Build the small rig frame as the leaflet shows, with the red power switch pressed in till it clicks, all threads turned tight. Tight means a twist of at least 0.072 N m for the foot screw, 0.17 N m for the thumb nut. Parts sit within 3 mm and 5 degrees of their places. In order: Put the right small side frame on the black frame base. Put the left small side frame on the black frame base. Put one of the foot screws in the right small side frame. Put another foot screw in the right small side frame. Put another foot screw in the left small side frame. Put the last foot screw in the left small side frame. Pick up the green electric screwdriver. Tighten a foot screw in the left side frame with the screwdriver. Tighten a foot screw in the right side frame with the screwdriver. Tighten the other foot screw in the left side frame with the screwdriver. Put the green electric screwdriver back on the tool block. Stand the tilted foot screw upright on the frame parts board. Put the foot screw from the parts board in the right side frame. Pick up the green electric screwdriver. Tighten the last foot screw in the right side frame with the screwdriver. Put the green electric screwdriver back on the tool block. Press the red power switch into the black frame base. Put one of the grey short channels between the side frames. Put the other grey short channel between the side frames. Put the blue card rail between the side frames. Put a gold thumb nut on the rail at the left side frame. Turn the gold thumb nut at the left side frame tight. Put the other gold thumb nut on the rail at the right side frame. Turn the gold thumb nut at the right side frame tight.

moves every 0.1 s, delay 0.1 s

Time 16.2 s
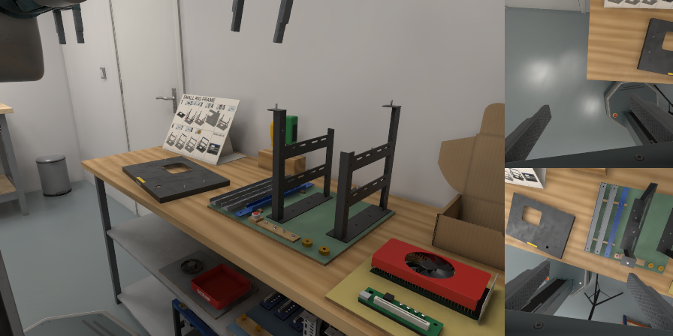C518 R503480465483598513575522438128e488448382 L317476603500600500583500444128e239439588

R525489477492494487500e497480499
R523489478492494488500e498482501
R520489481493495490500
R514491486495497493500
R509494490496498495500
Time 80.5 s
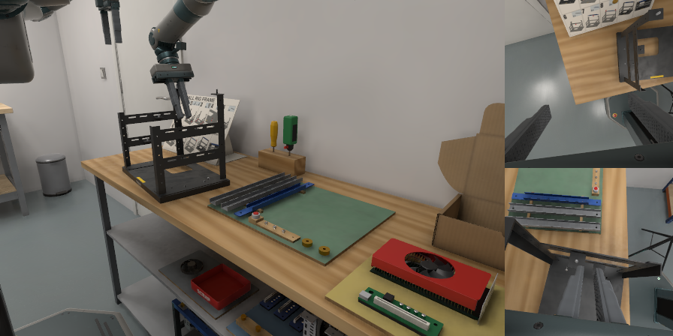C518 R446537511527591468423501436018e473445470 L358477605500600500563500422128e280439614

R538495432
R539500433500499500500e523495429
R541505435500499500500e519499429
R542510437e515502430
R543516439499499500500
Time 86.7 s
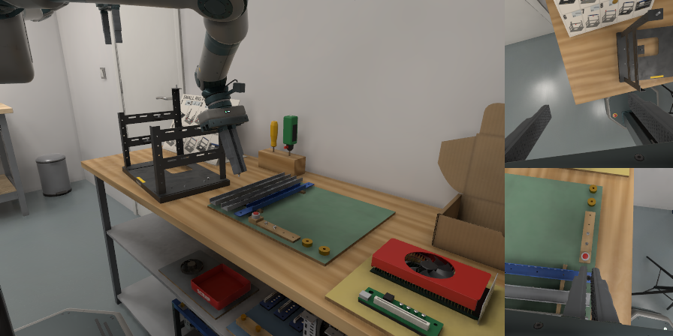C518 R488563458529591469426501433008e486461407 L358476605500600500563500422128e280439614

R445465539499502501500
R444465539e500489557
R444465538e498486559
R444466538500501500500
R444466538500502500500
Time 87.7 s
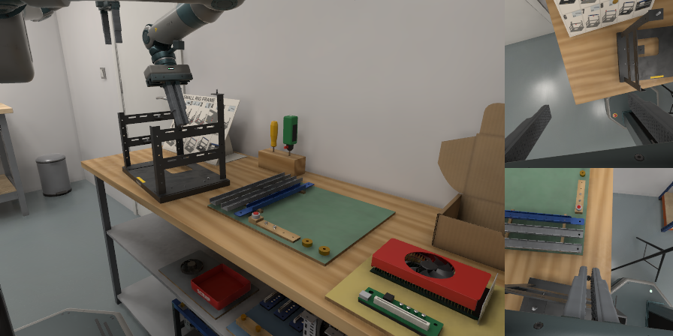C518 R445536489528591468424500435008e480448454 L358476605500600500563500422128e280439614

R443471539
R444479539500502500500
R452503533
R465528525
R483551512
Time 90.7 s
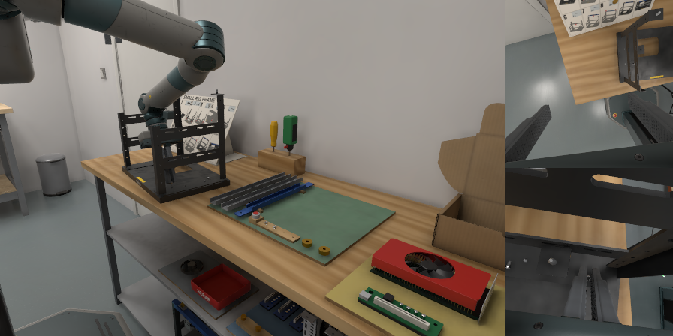C518 R434590498525591466420499440008e469486469 L358477605500600500563500422128e280439614

hold
R500500499
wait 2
R500500499
R500501499
R500503499
R500504499
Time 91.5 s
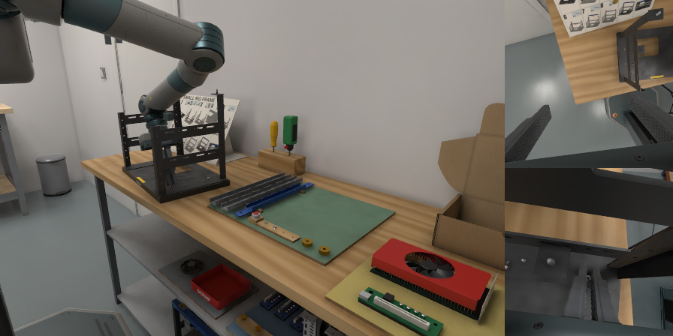C518 R434591498525591466420500440008e469486469 L358477605500600500563500422128e280439614

R500505499
R500505499
hold
R500503499
hold
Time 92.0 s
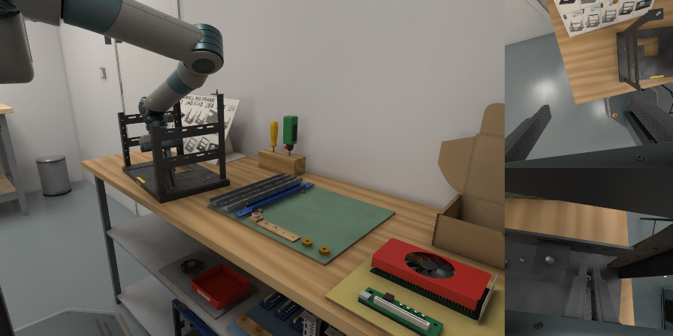C518 R434592498525590466420500440008e468487469 L358476605500600500563500422128e280439614

hold
R501502499501500500500
R501501498
R501500499
hold
R501500500
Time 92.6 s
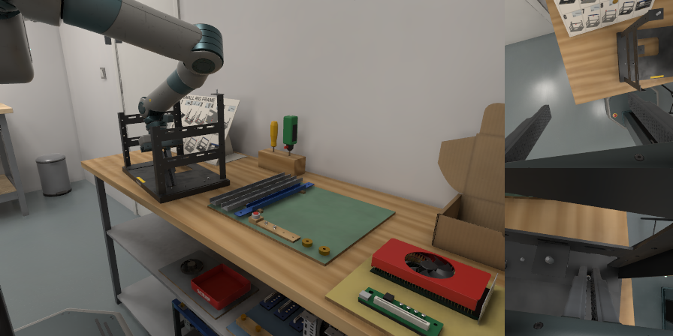C518 R434592498525591466420500440008e468487469 L358477605500600500563500422128e280440614

R500500500
R499500500
hold
R498500498
R499500497
R500499497
R501500497
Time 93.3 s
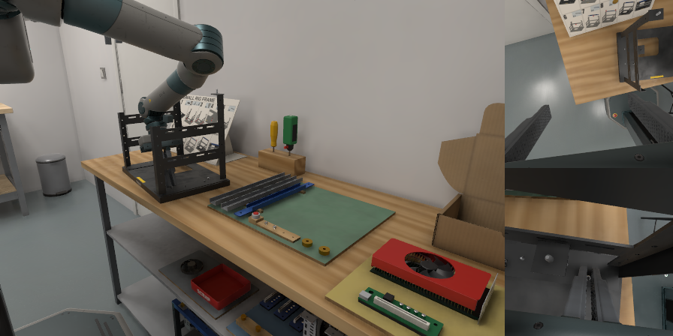C518 R434592498525591466420500440008e468488469 L358477605500600500563500422128e280439614

R501501498
R501502498
hold
hold
R501501498500500500510
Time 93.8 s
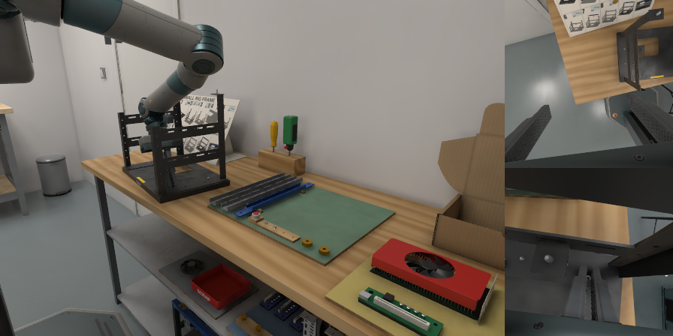C518 R434593499525591467420500440008e468488469 L358476605500600500563500422128e280439614

hold
hold
hold
hold
hold
R498492500
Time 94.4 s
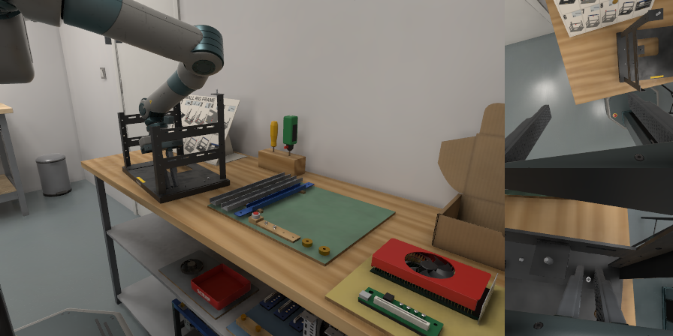C518 R434593498525591466420500440018e468488469 L358477605500600500563500422128e280439614

R495484501
R483473500502500501500
R467466497505499503500
R451463493508499506500
R440463489511498509500
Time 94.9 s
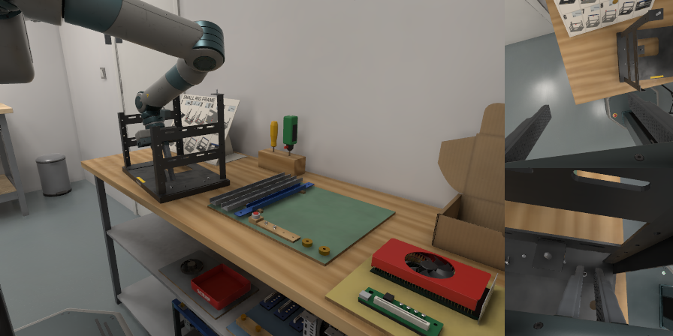C518 R430587499524592468420500440018e469485470 L358477605500600500563500422128e280439614

R435464486513498511500e504494496
R437465481514498512500e505497492
R456467471514498512500e515495474
R481471461514498513500e528491446
R512480456514498513500e539485413
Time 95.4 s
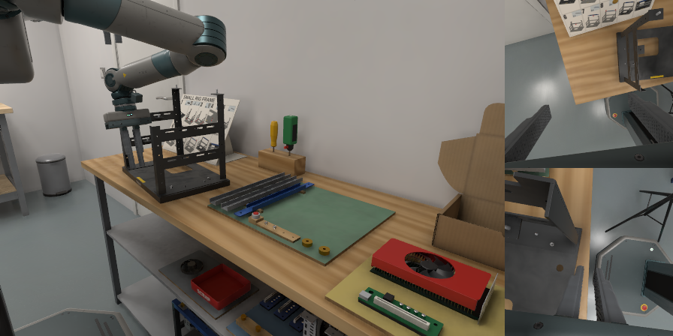C518 R407573493513598485422501437018e471482467 L358477605500600500563500422128e280439614

R535490457514498513500e541476390
R550498461514498512500e535470376
R557502466514498512500e523468369
R560504467514497512500e509469367
R562504468514497512500e496471372
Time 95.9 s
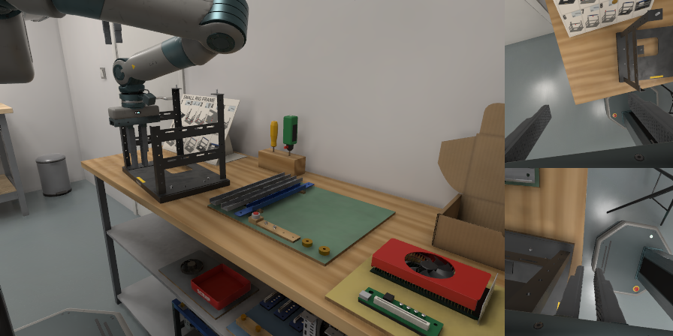C518 R421569477494600506424499435018e486472417 L359476605500600500563500422128e280439614

R563505468514497512500e485477379
R564505468515498512500e476483392
R564506469515498512500e471492406
R564506470514498512500e471498424
R565506471514498511500e475499444
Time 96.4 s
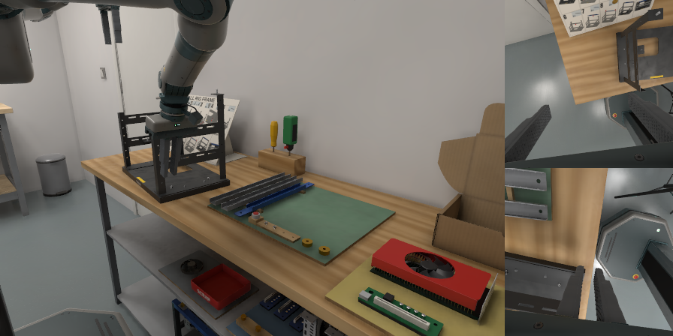C518 R445571465477595523427499432018e478465375 L358476605500600500563500422128e280440614

R566506471513498510500e480501460
R567507471511499508500
R568509471
R569510471
R569510470
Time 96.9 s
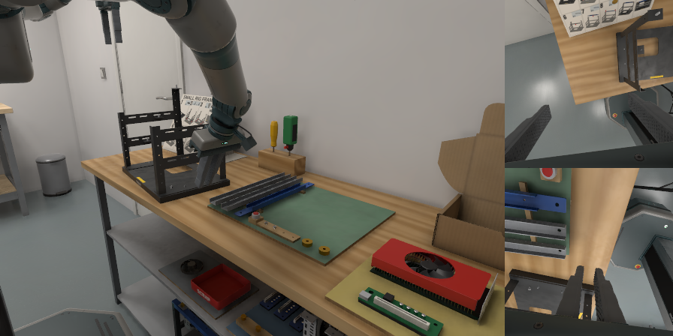C518 R469574454466587535428499431018e472466364 L358476605500600500563500422128e280439614

R568511470
R568511470
R567512470e511512523
R566514471
R556521476
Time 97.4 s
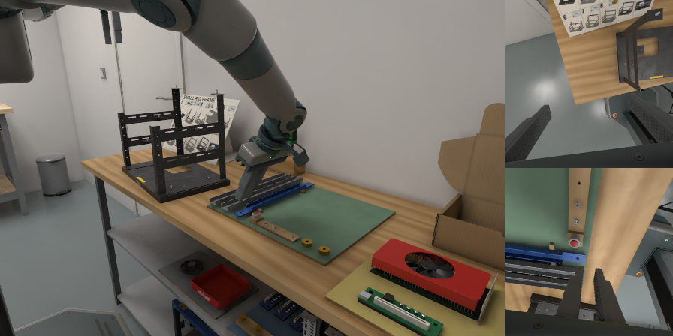C518 R499580442465586536428500431018e474471369 L359476605500600500563500422128e280440614

R541530482
R524529489
hold
hold
R500502499
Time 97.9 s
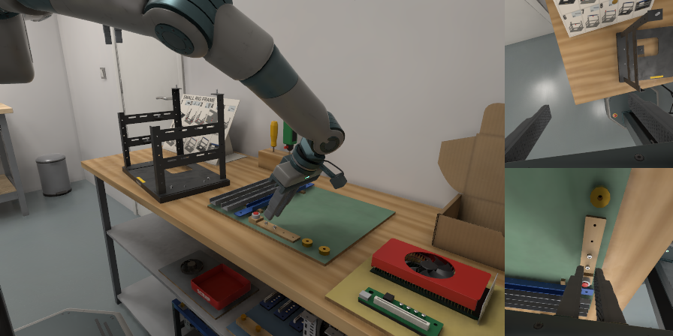C518 R512589436465586536428500431018e477479378 L359476605500600500563500422128e280440614

hold
hold
hold
hold
hold
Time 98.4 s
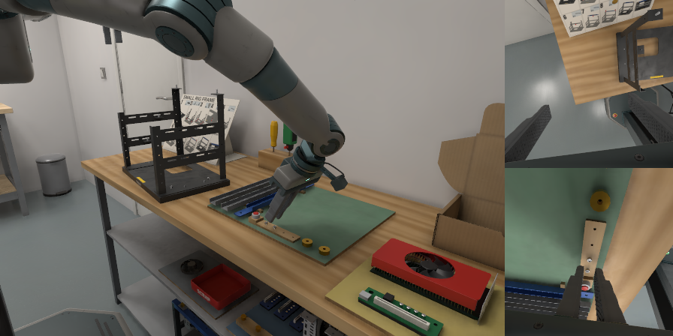C518 R512589436465587536428500431018e477479378 L359476605500600500563500422128e280440614

R498499501
hold
hold
hold
R500504500
R500510501500499500500
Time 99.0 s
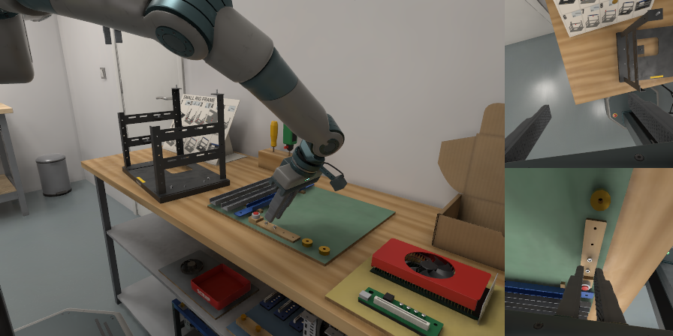C518 R512589436466587536428500431018e477479378 L359476605500600500563500422128e280440614

R500514501
R499515500
R499511500
hold
hold
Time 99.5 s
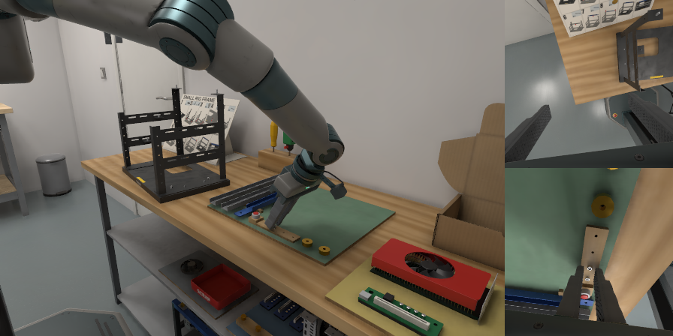C518 R512594436465587536429500430018e477482381 L359476605500600500563500422128e280440614

hold
hold
R499499499500500500482
hold
hold
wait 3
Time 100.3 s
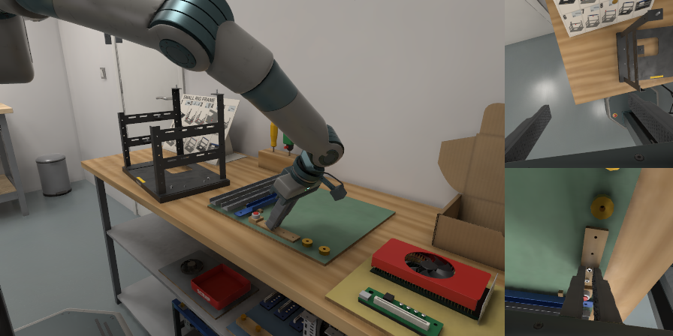C518 R512595436465587536429500430008e477483381 L359476605500600500563500422128e280440614

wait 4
R499492500
R498484501
R491470507
R481460515
R468455525501501500500e497467477
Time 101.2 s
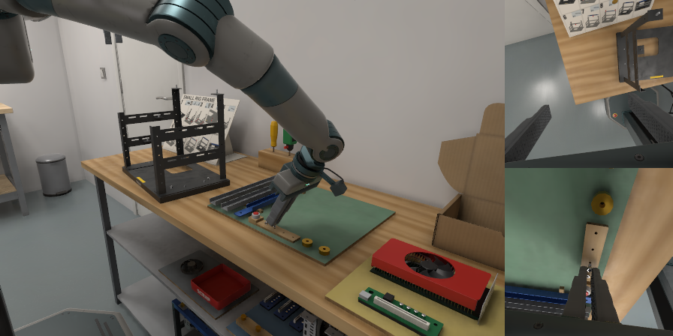C518 R511590437465587535428500430008e477478377 L359476605500600500563500422128e280440614

R459454532
R453455537
R450456539500501501500
R450456539500501501500
R450456539500502501500
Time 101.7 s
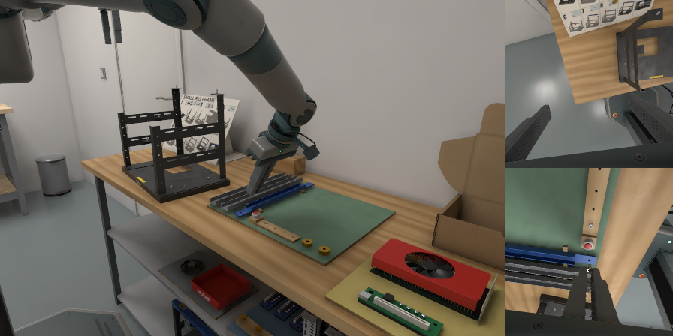C518 R496573450466587536427500431008e475466369 L358476605500600500563500422128e280439614

R450456539e500480496
R450456539
R449456539501501501500
R449456539
R450457540501501501500
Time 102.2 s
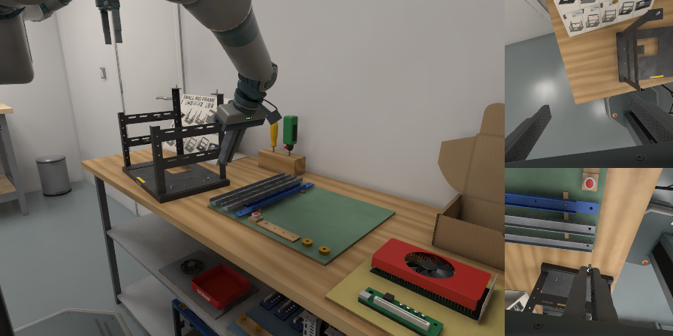C518 R477556466467587537426500433008e475460368 L358476605500600500563500422128e280440614

R450457540
R450458540500501500500e511482524
R450461542500501500500e514481531
R450466546500502500500e517480542
R451473550e518485553
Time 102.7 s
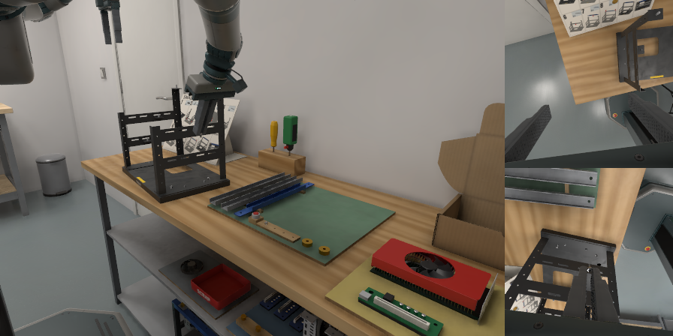C518 R460542480467587537425500434008e478455375 L358476605500600500563500422128e280440614

R454483555e519488563
R457494559501501501500e518493570
R462505562501501501500
R466515563501502500500
R471524563
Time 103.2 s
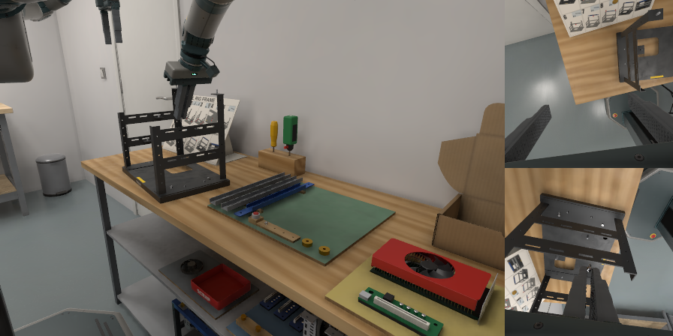C518 R441536504467587537424499435008e486450405 L358476605500600500563500422128e280439614

R474529563e502519580
R477534563501502500500e498522577 Le503503501
R478536562e493525576
R479536562501502500500e489527573
R480537562
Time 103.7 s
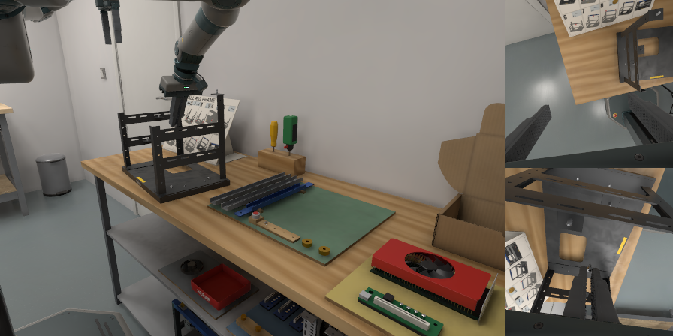C518 R432548529468587538423499437008e486458435 L358477605500600500563500422128e280440614

R480537562501502499500
R480537562
R480537561501502499500
R481537561e471533559
R481537561501502500500e467533558
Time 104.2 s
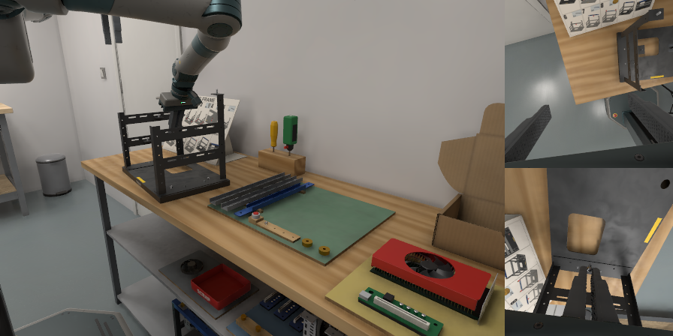C518 R424561551468587538422499438008e479468455 L358477605500600500563500422128e280440614

R481537561 Le501498500
R481538559501502499500
R482539555
R485542543
R489543530
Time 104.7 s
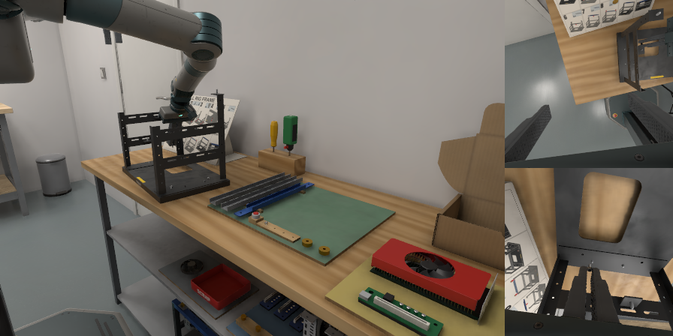C518 R416576575469587539421499439008e465481477 L358477605500600500563500422128e280439614

R494533516
hold
hold
hold
hold
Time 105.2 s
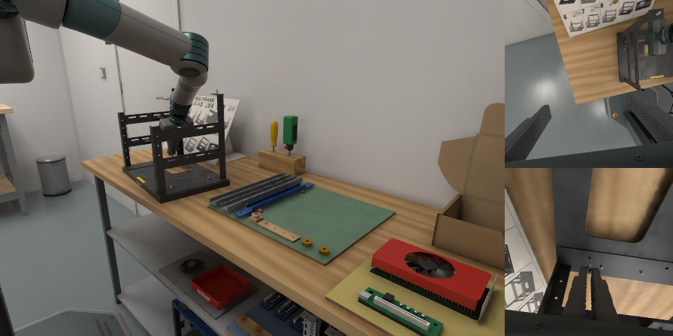C518 R413588583470587540420500440008e457490484 L358477605500600500563500422128e280439614

hold
hold
hold
R501499498
R501499497
hold
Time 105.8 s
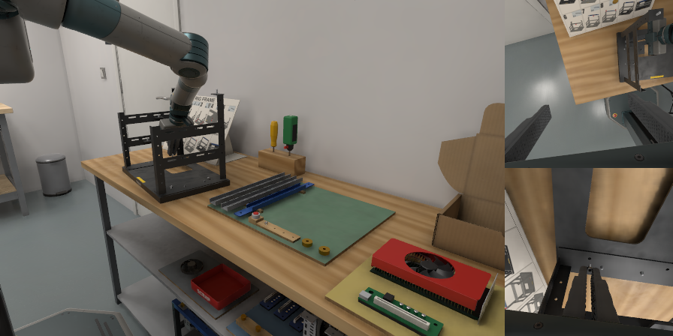C518 R414588583470587540420500440008e457491484 L358477605500600500563500422128e280439614

hold
hold
R500501499
R500504500
R500505500
R500505499
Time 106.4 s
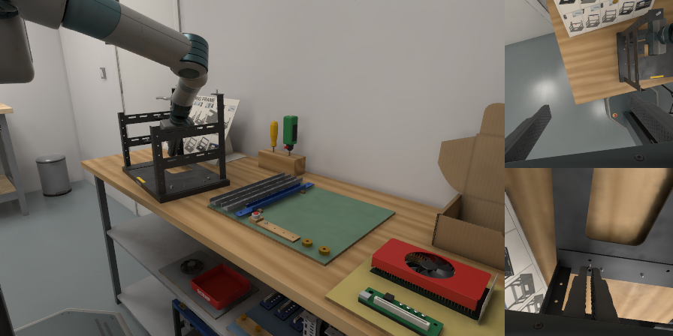C518 R414589583470587540420500440008e457491483 L358477605500600500563500422128e280439614

hold
hold
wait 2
R499500499
R499502499
R499503499
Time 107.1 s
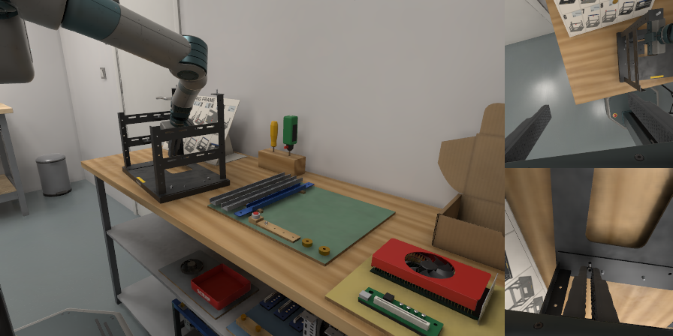C518 R414590583470587540420500440008e456493484 L358477605500600500563500422128e280439614

R500504499
R500504499
R500504498
R500503498
hold
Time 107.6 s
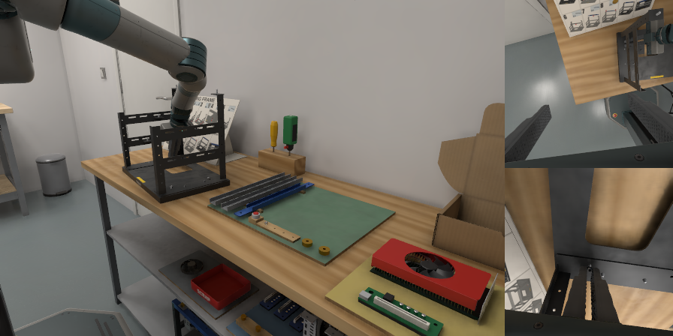C518 R414592583470587540420500440008e455494484 L358477605500600500563500422128e280439614

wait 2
R500501498
R500500497
R501500498
hold
R500500499
hold
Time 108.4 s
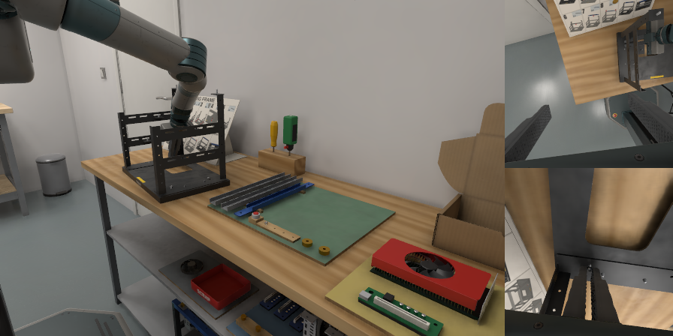C518 R414592583470587540420500440008e455494484 L358477605500600500563500422128e280439614

R498500499
hold
R498500498
R499500497
hold
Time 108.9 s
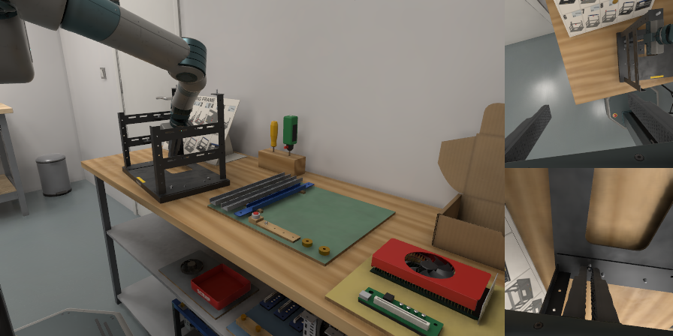C518 R414592584470587540420500440008e455494484 L358477605500600500563500422128e280439614

R500500496
R500501497
R500503498
hold
hold
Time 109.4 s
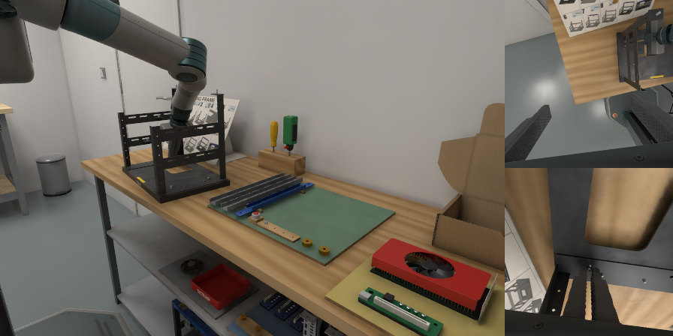C518 R414592583470587540420500440008e455494484 L358476605500600500563500422128e280439614

hold
R500498499
R500493499
R500489499
R500486499
R500489498
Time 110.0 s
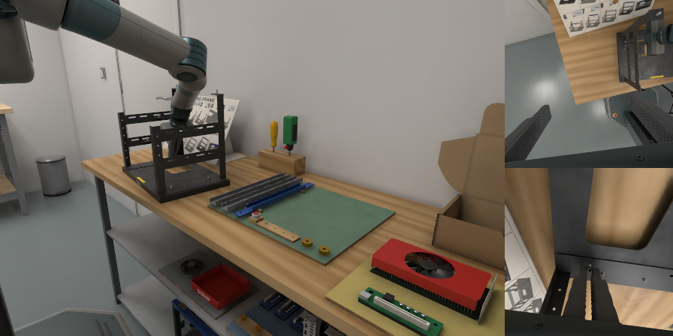C518 R414590584470587540420500440008e456492484 L358477605500600500563500422128e280439614

hold
hold
hold
hold
R499501498
R499502498
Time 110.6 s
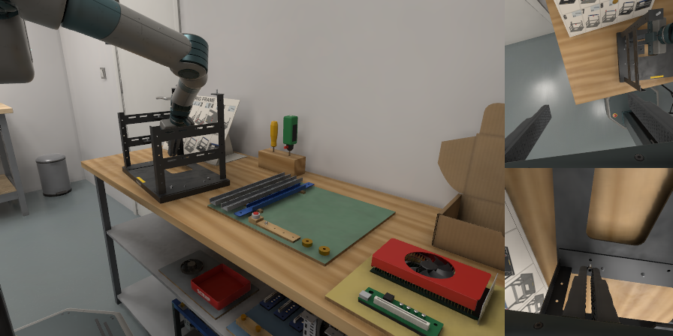C518 R414588583470587540420500440008e457491484 L358477605500600500563500422128e280439614

R499504498
R499504499
hold
hold
hold
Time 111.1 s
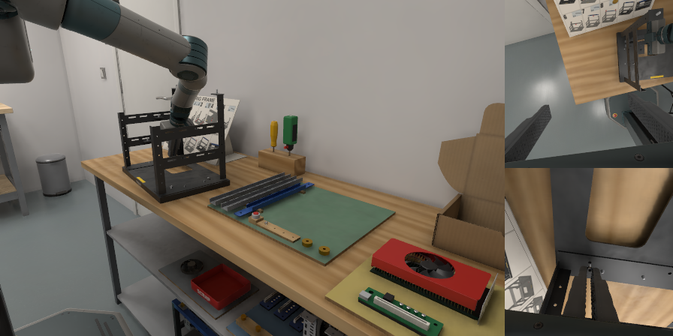C518 R414590583470587540420500440008e456493484 L358477605500600500563500422128e280439614

hold
R500500498
R500501498
R500503498
R500504498
R499504499
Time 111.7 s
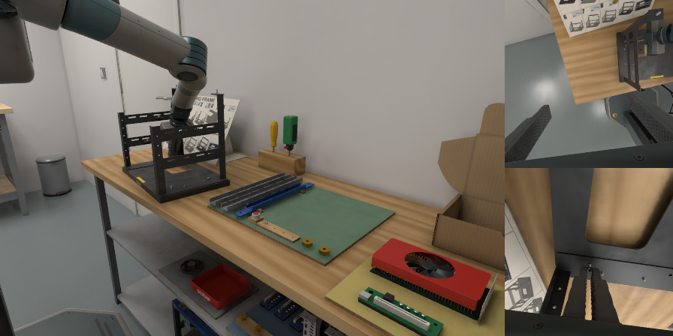C518 R414591583470587540420500440008e456493484 L358477605500600500563500422128e280439614

R499504499
R499503499
hold
hold
hold
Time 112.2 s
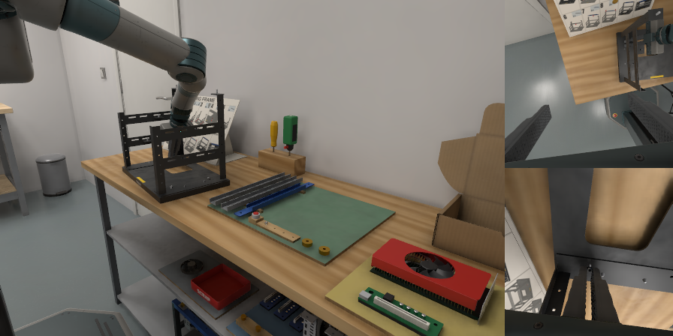C518 R414592583470587540420500440008e455494484 L358476605500600500563500422128e280439614

R500501498
R500500497
R501500498
hold
R500500499
hold
R499500499
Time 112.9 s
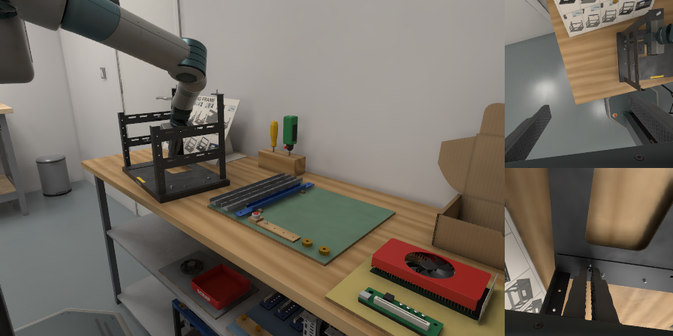C518 R414592583470587540420500440008e455494483 L358477605500600500563500422128e280439614

R498500499
R498500498
R498500497
R499500496
R500500497
R500501498
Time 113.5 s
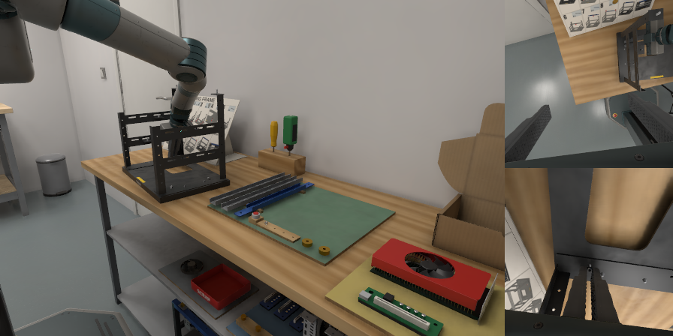C518 R414592583470587540420500440008e455494483 L358477605500600500563500422128e280439614

R500502498
hold
hold
hold
R500497498
R500493498
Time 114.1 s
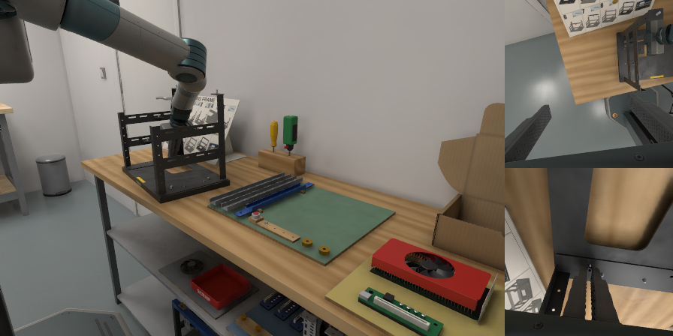C518 R414592583470587540420500440008e455494483 L358477605500600500563500422128e280439614

R500489498
R500486499
hold
hold
hold
